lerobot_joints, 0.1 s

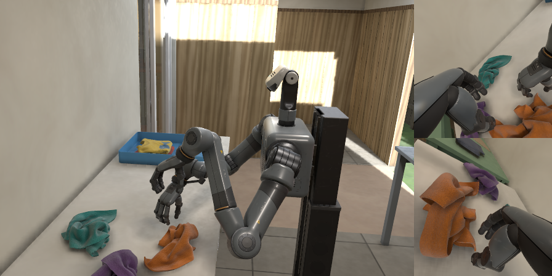R joints 36 20 -54 111 32 -75 19, 478 107 863, 0 -1 -100, 57 82 -1, 38, tips 17 20 124, 26 74 125, 6 74 125, -15 75 121. L joints 20 38 4 144 46 -115 30, 458 244 1061, 0 0 -100, -98 18 0, 45, tips 17 -16 124, 26 -78 125, 6 -78 124, -15 -78 121. Torso joints 623. Base. Camera 235 1364 1605, 8 -95 -30, -99 -10 3
{"right_j1.pos": 36.3, "right_j2.pos": 20.0, "right_j3.pos": -53.9, "right_j4.pos": 111.0, "right_j5.pos": 32.2, "right_j6.pos": -74.6, "right_j7.pos": 18.6, "right_grip.pos": 40, "right_thumb_x.pos": 16.8, "right_thumb_y.pos": 19.5, "right_thumb_z.pos": 123.7, "right_index_x.pos": 26.0, "right_index_y.pos": 73.9, "right_index_z.pos": 124.7, "right_middle_x.pos": 5.6, "right_middle_y.pos": 74.4, "right_middle_z.pos": 124.6, "right_ring_x.pos": -15.1, "right_ring_y.pos": 74.8, "right_ring_z.pos": 121.0, "left_j1.pos": 20.0, "left_j2.pos": 38.5, "left_j3.pos": 3.7, "left_j4.pos": 143.8, "left_j5.pos": 45.9, "left_j6.pos": -114.7, "left_j7.pos": 30.1, "left_grip.pos": 47, "left_thumb_x.pos": 17.0, "left_thumb_y.pos": -16.4, "left_thumb_z.pos": 123.5, "left_index_x.pos": 26.4, "left_index_y.pos": -77.8, "left_index_z.pos": 124.6, "left_middle_x.pos": 5.6, "left_middle_y.pos": -78.1, "left_middle_z.pos": 124.3, "left_ring_x.pos": -15.4, "left_ring_y.pos": -78.1, "left_ring_z.pos": 121.1, "t1.pos": 623.5, "forward.pos": 0.0, "left.pos": 0.0, "turn_left.pos": 0.0}

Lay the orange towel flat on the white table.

{"right_j1.pos": 34.8, "right_j2.pos": 20.0, "right_j3.pos": -55.1, "right_j4.pos": 109.3, "right_j5.pos": 30.7, "right_j6.pos": -71.7, "right_j7.pos": 18.1, "right_grip.pos": 39, "right_thumb_x.pos": 16.7, "right_thumb_y.pos": 19.2, "right_thumb_z.pos": 123.7, "right_index_x.pos": 26.1, "right_index_y.pos": 74.1, "right_index_z.pos": 124.7, "right_middle_x.pos": 5.6, "right_middle_y.pos": 74.2, "right_middle_z.pos": 124.6, "right_ring_x.pos": -15.2, "right_ring_y.pos": 74.7, "right_ring_z.pos": 121.0, "left_j1.pos": 20.0, "left_j2.pos": 38.4, "left_j3.pos": 3.6, "left_j4.pos": 143.9, "left_j5.pos": 45.9, "left_j6.pos": -114.8, "left_j7.pos": 30.1, "left_grip.pos": 48, "left_thumb_x.pos": 17.0, "left_thumb_y.pos": -15.6, "left_thumb_z.pos": 123.7, "left_index_x.pos": 26.4, "left_index_y.pos": -78.1, "left_index_z.pos": 124.7, "left_middle_x.pos": 5.6, "left_middle_y.pos": -78.6, "left_middle_z.pos": 124.0, "left_ring_x.pos": -15.7, "left_ring_y.pos": -78.3, "left_ring_z.pos": 121.1, "t1.pos": 623.5, "forward.pos": 0.0, "left.pos": 0.0, "turn_left.pos": 0.0}
